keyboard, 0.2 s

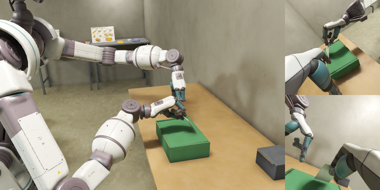R 163 493 1002, 73 66 17, 68 -74 0, 0, tips 21 48 153, 25 65 154, 9 55 81. L 166 509 1195, 0 100 4, -18 -4 98, 77, tips 21 8 153, 21 -123 155, 9 -55 92. Base. Camera 666, -2 36 93, 100 5 0

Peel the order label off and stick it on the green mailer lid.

R> a9 f12 w1 thumb 1 0 0 L> d3 f4 s22 x1
